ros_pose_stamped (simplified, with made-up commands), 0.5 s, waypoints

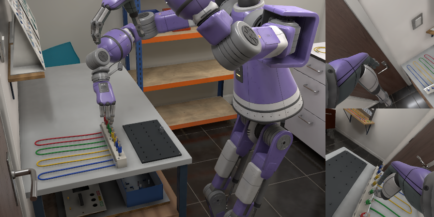R 517 -82 105, 0 0 -100, 7 100 0, 7, tips 15 31 124, 15 63 126, 6 43 74, -10 40 66. L 536 209 497, 0 0 -100, -100 0 0, 96, tips 15 12 123, 21 -106 124, 4 -106 125, -13 -107 122. Base. Camera 765 1156 773, -31 -84 -45, -94 35 -1
right_pose: {position: {x: 0.5170, y: -0.0825, z: 0.1049}, orientation: {x: 0.033, y: 0.999, z: -0.001, w: 0.001}}
right_gripper: {position: 0.0071}
right_thumb: {thumb_x: 0.0152, thumb_y: 0.0309, thumb_z: 0.1243}
right_index: {index_x: 0.0154, index_y: 0.0629, index_z: 0.1255}
right_middle: {middle_x: 0.0063, middle_y: 0.0431, middle_z: 0.0737}
right_ring: {ring_x: -0.0098, ring_y: 0.0404, ring_z: 0.0658}
left_pose: {position: {x: 0.5359, y: 0.2092, z: 0.4968}, orientation: {x: 0.707, y: -0.707, z: 0.002, w: 0.001}}
left_gripper: {position: 0.0960}
left_thumb: {thumb_x: 0.0151, thumb_y: 0.0120, thumb_z: 0.1231}
left_index: {index_x: 0.0211, index_y: -0.1057, index_z: 0.1242}
left_middle: {middle_x: 0.0040, middle_y: -0.1062, middle_z: 0.1253}
left_ring: {ring_x: -0.0125, ring_y: -0.1069, ring_z: 0.1215}
base: {forward: 0.0000, left: 0.0000, turn_left: 0.000}

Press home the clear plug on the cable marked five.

right_pose: {position: {x: 0.5175, y: -0.0820, z: 0.0805}, orientation: {x: 0.033, y: 0.999, z: -0.001, w: 0.001}}
right_gripper: {position: 0.0068}
right_thumb: {thumb_x: 0.0153, thumb_y: 0.0302, thumb_z: 0.1240}
right_index: {index_x: 0.0153, index_y: 0.0635, index_z: 0.1255}
right_middle: {middle_x: 0.0067, middle_y: 0.0434, middle_z: 0.0731}
right_ring: {ring_x: -0.0098, ring_y: 0.0404, ring_z: 0.0653}
left_pose: {position: {x: 0.5360, y: 0.2092, z: 0.4966}, orientation: {x: 0.707, y: -0.707, z: 0.002, w: 0.001}}
